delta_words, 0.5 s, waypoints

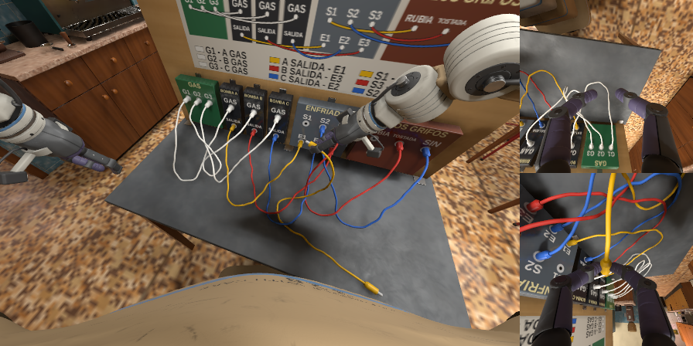R 159 352 350, -41 84 36, -67 -1 -74, 9, tips 0 -14 145, 0 12 146. L -362 325 247, 4 98 21, -99 0 17, 27, tips 0 22 146, 0 -22 146. Base. Head 0 54. Camera 566, 0 81 58, 100 0 0

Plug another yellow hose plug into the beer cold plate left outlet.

R left 14 down 14 away 54 cw 40 close 9t500528484i500460472 L right 0 open 1t500500500i500500500 B500500500 E500500
